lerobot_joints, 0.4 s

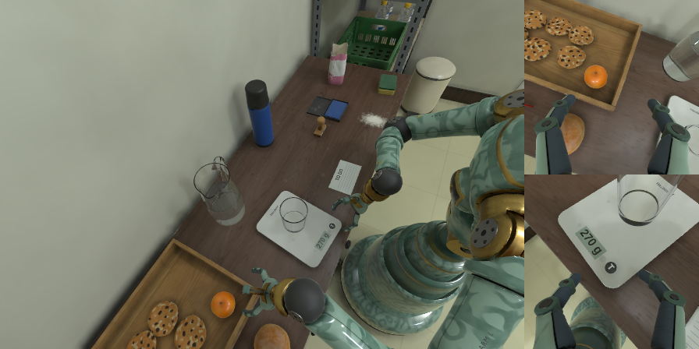R joints 59 9 -80 116 28 -82 138, 328 141 62, 42 46 -78, 74 -67 1, 58, tips 0 -37 97, 0 32 97. L joints 14 69 11 104 -123 73 -63, 435 438 168, 66 15 -74, 29 -96 6, 74, tips 0 43 96, 0 -42 97. Torso joints 329. Camera 308 465 757, 36 -43 -83, -86 -49 -12
{"right_j1.pos": 59.4, "right_j2.pos": 8.8, "right_j3.pos": -80.0, "right_j4.pos": 116.0, "right_j5.pos": 28.4, "right_j6.pos": -82.3, "right_j7.pos": 138.5, "right_grip.pos": 69, "right_thumb_x.pos": 0.0, "right_thumb_y.pos": -36.9, "right_thumb_z.pos": 96.7, "right_index_x.pos": 0.0, "right_index_y.pos": 31.7, "right_index_z.pos": 96.7, "left_j1.pos": 13.9, "left_j2.pos": 68.7, "left_j3.pos": 11.4, "left_j4.pos": 103.7, "left_j5.pos": -123.1, "left_j6.pos": 73.4, "left_j7.pos": -63.4, "left_grip.pos": 89, "left_thumb_x.pos": 0.0, "left_thumb_y.pos": 42.7, "left_thumb_z.pos": 96.3, "left_index_x.pos": 0.0, "left_index_y.pos": -41.8, "left_index_z.pos": 97.0, "t1.pos": 329.0}

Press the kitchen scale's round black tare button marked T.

{"right_j1.pos": 59.2, "right_j2.pos": 8.9, "right_j3.pos": -80.1, "right_j4.pos": 116.1, "right_j5.pos": 28.3, "right_j6.pos": -82.3, "right_j7.pos": 138.5, "right_grip.pos": 54, "right_thumb_x.pos": 0.0, "right_thumb_y.pos": -31.0, "right_thumb_z.pos": 96.6, "right_index_x.pos": 0.0, "right_index_y.pos": 23.8, "right_index_z.pos": 96.7, "left_j1.pos": 29.2, "left_j2.pos": 60.8, "left_j3.pos": -8.5, "left_j4.pos": 90.8, "left_j5.pos": -142.7, "left_j6.pos": 71.5, "left_j7.pos": -52.0, "left_grip.pos": 88, "left_thumb_x.pos": 0.0, "left_thumb_y.pos": 43.1, "left_thumb_z.pos": 95.8, "left_index_x.pos": 0.0, "left_index_y.pos": -42.8, "left_index_z.pos": 96.5, "t1.pos": 329.0}
